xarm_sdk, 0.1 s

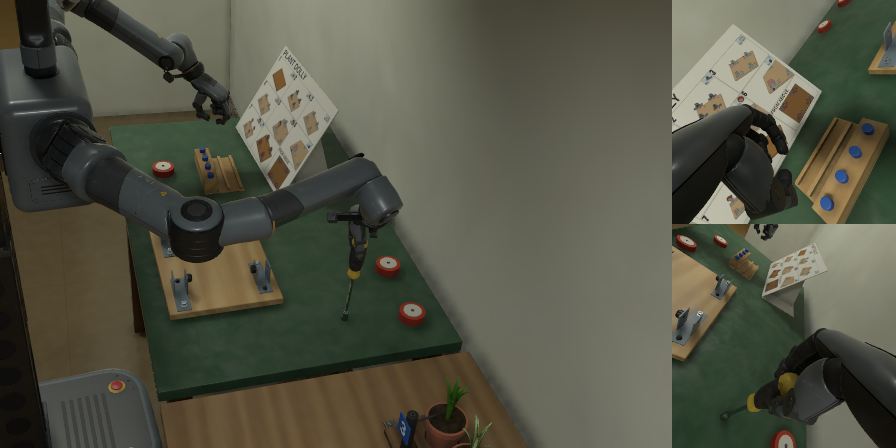R 627 -337 1010, 4 1 -100, 30 95 2, 24, tips 15 28 125, 25 68 126, 6 70 124, -13 41 64. L 495 373 946, 1 1 -100, -86 50 0, 8, tips 17 -29 107, 25 -64 109, 6 -44 75, -13 -40 67. Base. Camera 2 -1532 2022, 35 74 -58, 93 -37 9
right.set_servo_cartesian([626.8, -336.9, 1009.7, 178.8, 2.1, 162.5])
right.set_gripper_position(216)
right.move_thumb(15.4, 28.0, 125.1)
right.move_index(25.4, 67.6, 126.0)
right.move_middle(5.6, 70.4, 124.1)
right.move_ring(-13.2, 40.5, 64.3)
left.set_servo_cartesian([495.1, 373.2, 945.5, -179.9, 0.6, -120.2])
left.set_gripper_position(72)
left.move_thumb(16.8, -29.0, 107.4)
left.move_index(25.5, -63.5, 109.3)
left.move_middle(5.6, -43.7, 74.9)
left.move_ring(-13.1, -40.2, 66.8)
base.move(0.0, 0.0, 0.0)

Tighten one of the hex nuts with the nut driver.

right.set_servo_cartesian([626.9, -336.9, 1010.6, 178.7, 2.1, 162.5])
right.set_gripper_position(77)
right.move_thumb(22.3, 71.1, 105.0)
right.move_index(23.3, 43.2, 117.1)
right.move_middle(5.6, 52.2, 116.4)
right.move_ring(-13.2, 40.5, 61.5)
left.set_servo_cartesian([495.0, 373.0, 945.6, -179.8, 0.6, -120.2])
left.set_gripper_position(73)
left.move_thumb(16.8, -29.1, 107.4)
left.move_index(25.7, -63.5, 109.3)
left.move_middle(5.6, -44.0, 74.8)
left.move_ring(-13.1, -40.2, 66.9)
